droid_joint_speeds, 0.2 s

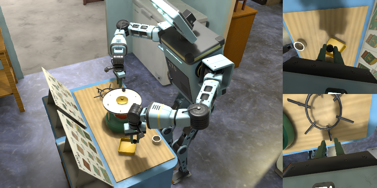R joints 104 58 -103 122 80 -77 65, 393 -259 103, 0 0 -100, 0 -100 0, 28. L joints 106 46 -98 91 -92 80 -61, 526 274 129, 0 0 -100, 96 -29 0, 22. Torso joints 473. Base. Camera 937 1118 1247, -36 -68 -64, -89 45 2

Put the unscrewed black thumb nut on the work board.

[0.00, 0.00, 0.00, 0.00, 0.00, 0.00, 0.00, 0.75, -0.13, 0.23, -0.12, -0.02, -0.08, -0.23, -2.16, 1.00, -0.001, 0.000, 0.000, 0.00]
